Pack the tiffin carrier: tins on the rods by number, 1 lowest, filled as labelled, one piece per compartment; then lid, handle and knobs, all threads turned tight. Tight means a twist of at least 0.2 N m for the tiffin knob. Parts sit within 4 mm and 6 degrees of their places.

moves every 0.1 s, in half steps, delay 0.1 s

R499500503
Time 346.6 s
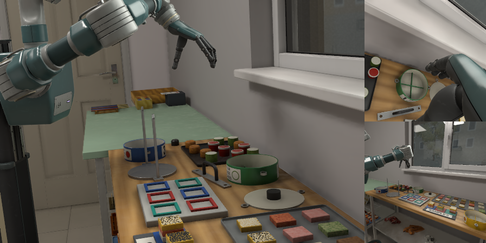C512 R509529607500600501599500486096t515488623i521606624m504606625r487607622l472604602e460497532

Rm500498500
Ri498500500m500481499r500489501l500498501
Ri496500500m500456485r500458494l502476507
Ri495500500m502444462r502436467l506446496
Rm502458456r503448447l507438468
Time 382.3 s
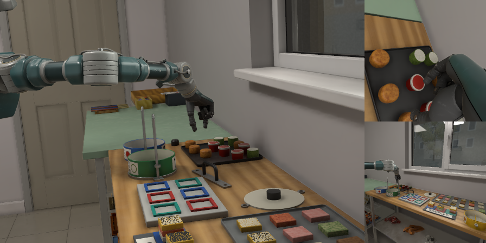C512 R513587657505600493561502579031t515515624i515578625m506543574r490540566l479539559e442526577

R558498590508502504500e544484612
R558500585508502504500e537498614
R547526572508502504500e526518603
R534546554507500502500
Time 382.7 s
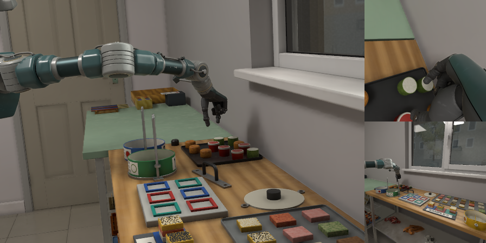C512 R527588677501600499562500578031t515515624i515578625m506543574r490540566l479539559e452523605

R519550529
R505540509
R497520499
R495506498
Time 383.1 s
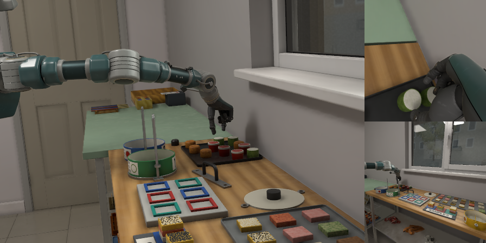C512 R530597681500600501562499578031t515515624i515578625m506543574r490540566l479539559e453528612

hold
hold
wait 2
R494496500
hold
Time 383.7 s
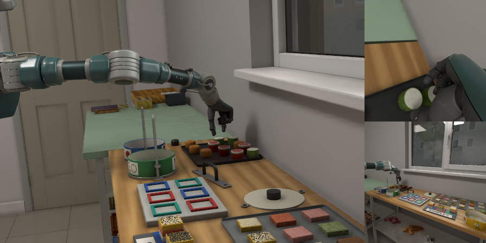C512 R530597681500600501562499578031t515515624i515578625m506543574r490540566l479539559e453529612

hold
hold
R495506498500502500500
R494518496t500503500i500497500
R495524498t500504500
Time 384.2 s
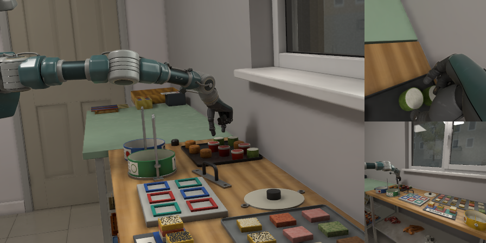C512 R530598681500600501563499578031t515515624i515578625m506543574r490540566l479539559e453529612

R496524499t500505500i500496500m500500498r500500498l500500498
R496520499t500500501i500499500m500500501r499500500l500500501
R496518499t500504500i500496500m500500499r500500499l500500499
R496510499t500500501i499500500m500500501r500500501l500500501
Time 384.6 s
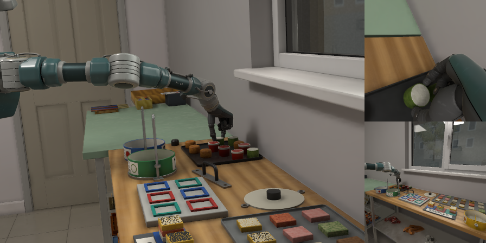C512 R530604681500600501563499578026t515518624i515575625m506543574r490540565l478539559e453531612

Rt500501500
Rt500499500i500501500
Rt500504499i500497500
Rt500506500i500495500
hold
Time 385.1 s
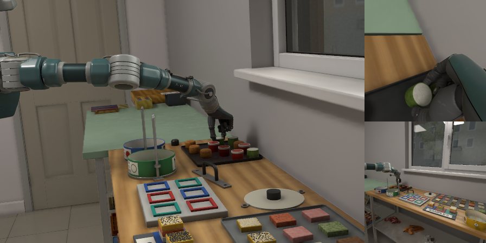C512 R530605681500600501563499578023t515521624i515573625m506543574r490540566l478539559e453532613

Rt500499500i500499500
Rt500503499i501496499m500500499r500500499l501500499
Rm500500497r500500497l501500498
Rt500506499i500495499l501500497
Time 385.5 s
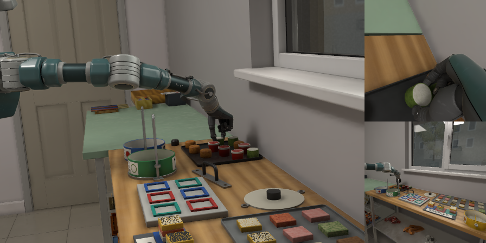C512 R530605681500600501563499578021t515522624i515571625m506543574r490540565l479539559e453532613

Rm500500497r500500497
Rm500500497r500501498l500501498
Rr500501498
hold
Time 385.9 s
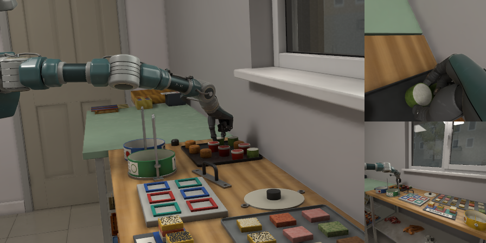C512 R530605681500600501563499578019t515523624i515571625m506543569r490540562l479540556e453532613

R496494499
R496478499
R492460496
R477440483502498499500
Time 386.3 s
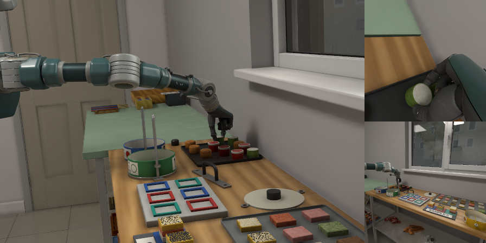C512 R529601681500600501563499578019t515524624i515571625m506543569r490541561l479540555e453530611

R459428464e488456432
R443428446500496500500
R431436438
R425442433501496502500
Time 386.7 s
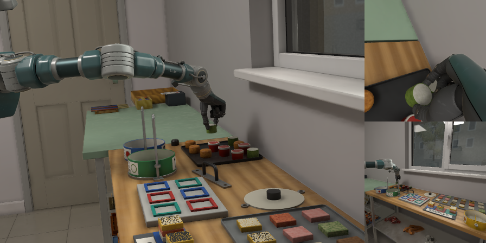C512 R519587671501600501561498579018t515524624i515571625m506543569r490541561l479540555e449523592

R425442433501494502500
R427440433
R427442433498494501500
R427442433498494501500
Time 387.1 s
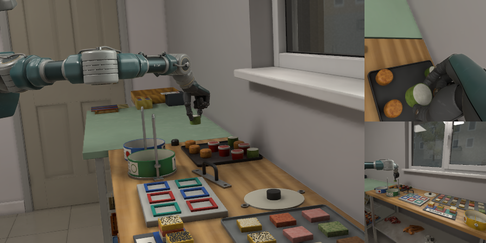C512 R505575656501600502558498581018t515524624i515571625m506543569r490541561l479540555e439526572

R427440433499494503500
R427440433499494503500e448544444
R427440433
R427442433500496500500
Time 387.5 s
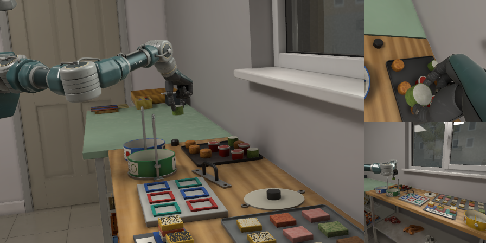C512 R492565644501600501555498583018t515524624i515571625m506543569r490541561l479540555e430533561

R429442432500494500500
R426444431499494503500e453542468
R424450429499494503500e455542476
R423470428499494503500e446548473
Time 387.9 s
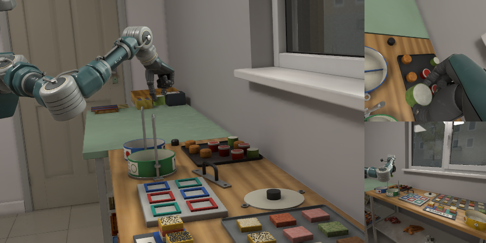C512 R477553630501600502553498585018t515524624i515571625m506543569r490541561l479540555e420542553

R424498429499494503500e434548470
R439542441e425554474
R455578459498496501500e422552479
R476602479e426544482
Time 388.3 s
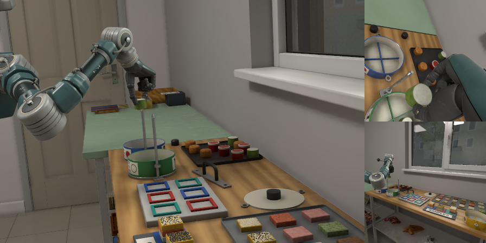C512 R463557616501600502550498586018t515524624i515571625m506543569r490541561l479540555e407553547

R488608491e438534488
R497606499e451528494
R498596501e461526499
R498574501e472518499
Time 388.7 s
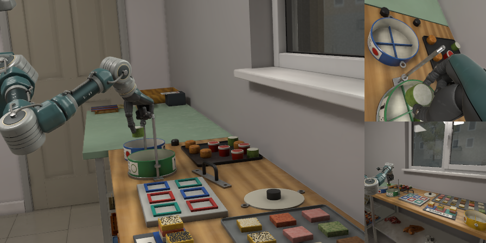C512 R461579614501600501549499587018t515524624i515571625m506543569r490541561l479540555e393561545

R498548501e483512500
R499524503
hold
hold
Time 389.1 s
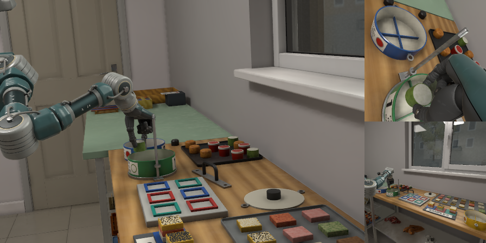C512 R461589614501600501549499587018t515524624i515571625m506543569r490541561l479540555e389563544

R498498501
hold
hold
R501500502
R501500504
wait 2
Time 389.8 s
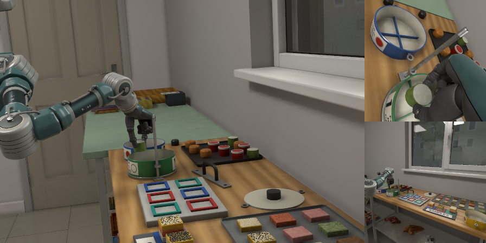C512 R462589614501600501549499587018t515524624i515571625m506543569r490541561l479540555e389563544

hold
R498514501
R497528503
R497540503e491510503
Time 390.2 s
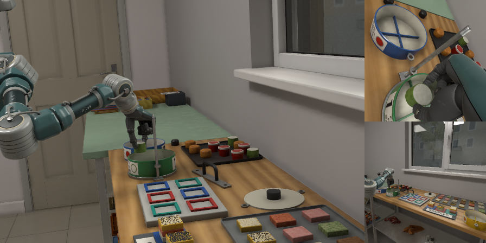C512 R462591614501600501549499587018t515524624i515571625m506543569r490541561l479540555e389563544

R498544501e489512504
R500542500500498500500e491510503
R498536501e497494497
R499526503e499484492
